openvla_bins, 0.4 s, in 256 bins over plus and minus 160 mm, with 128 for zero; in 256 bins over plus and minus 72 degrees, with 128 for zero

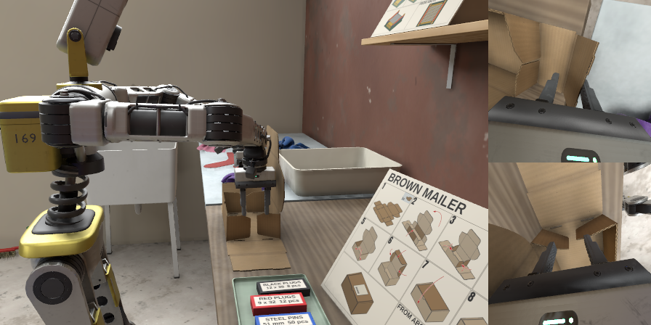R 32 135 1136, 2 97 23, -100 4 -8, 53. L -5 85 1440, 4 100 -7, -10 7 99, 41. Base. Camera 484, 0 -97 -23

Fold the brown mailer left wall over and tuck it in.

128 128 128 128 128 128 122 129 137 125 130 128 128 50 128 128 128
